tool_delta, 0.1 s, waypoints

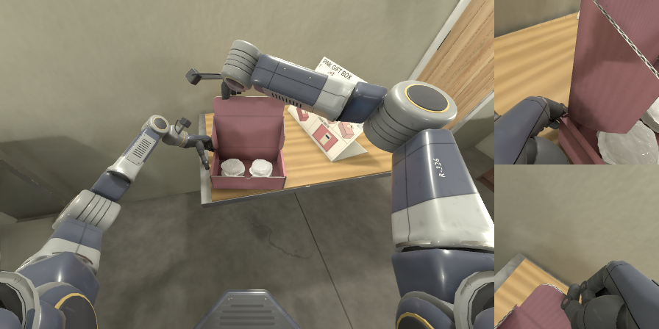R -53 313 545, -5 96 28, -16 -28 95, 0, tips 35 66 101, 20 42 64, 6 40 64, -10 38 59, -22 38 55. L -128 540 502, 54 75 -38, -39 -17 -90, 96, tips 15 12 123, 21 -106 124, 4 -106 125, -13 -107 122, -28 -104 102. Base. Head 0 49. Camera 1365, 0 75 66, 100 0 0

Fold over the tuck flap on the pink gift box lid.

R506467497501500500500t500499501i500500500m500500500r500500500l500500500 L499500499501501500500t500500500i500500500m500500500r500500500l500501500 B500501500 E503500
